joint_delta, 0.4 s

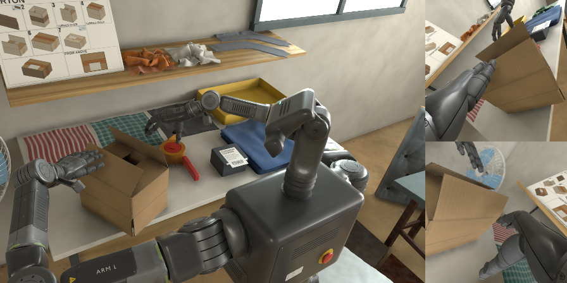R joints 85 22 -80 72 106 -42 -30, 590 48 1023, 13 31 -94, 34 88 34, 96, tips 15 -12 123, 21 106 124, 4 106 125, -12 107 122, -28 104 102. L joints 47 82 -38 100 118 -54 -41, 461 369 1029, 18 -20 -96, -65 70 -27, 31, tips 55 -104 74, 27 -144 96, 4 -156 100, -18 -145 98, -40 -123 85. Torso joints 302. Base. Camera -358 508 1805, 65 -47 -60, -52 -85 10

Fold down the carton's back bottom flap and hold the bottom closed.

R509509524481523462470499i500500500m500500500r500500500l499500500 L450543470498456571549501t501500500i500500500m499499499r500501500l500500500 B500500500
